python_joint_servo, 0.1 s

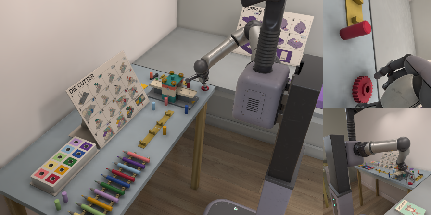R joints 117 67 31 115 -128 -84 107, 390 -379 24, -29 -18 -94, 52 -85 0, 31, tips 12 9 104, 13 70 105, 5 36 63, -8 34 55. Torso joints 761. Base. Camera -127 1102 1007, 38 -72 -59, -88 -47 0
arm.servo_j([2.036, 1.177, 0.533, 1.999, -2.230, -1.458, 1.875])
arm.gripper.move(0.031)
arm.move_thumb(0.012, 0.009, 0.104)
arm.move_index(0.013, 0.070, 0.105)
arm.move_middle(0.005, 0.036, 0.063)
arm.move_ring(-0.008, 0.034, 0.055)
torso.move(0.761)
base.move(0.000, 0.000, 0.000)

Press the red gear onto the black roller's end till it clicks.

arm.servo_j([1.994, 1.152, 0.530, 1.977, -2.239, -1.425, 1.908])
